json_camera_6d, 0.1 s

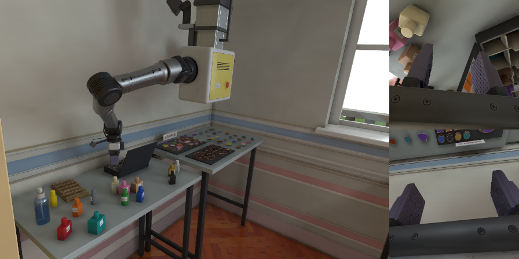R -12 -430 1718, -7 96 26, -52 19 -84, 94. L -412 155 1247, -7 96 26, -30 -27 91, 55. Base. Camera 1476, 7 -96 -26
{"right": {"position": [-0.012, -0.430, 1.718], "rotation": [0.853, 0.196, -0.484, -0.517, 0.186, -0.836], "gripper": 0.094}, "left": {"position": [-0.412, 0.155, 1.247], "rotation": [-0.952, 0.016, -0.306, -0.299, -0.272, 0.915], "gripper": 0.055}, "base": [0.000, 0.000, 0.000]}

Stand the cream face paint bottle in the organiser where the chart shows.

{"right": {"position": [-0.012, -0.430, 1.717], "rotation": [0.853, 0.196, -0.484, -0.517, 0.187, -0.835], "gripper": 0.094}, "left": {"position": [-0.396, 0.183, 1.203], "rotation": [-0.988, -0.029, -0.151, -0.138, -0.270, 0.953], "gripper": 0.055}, "base": [0.000, 0.000, 0.000]}
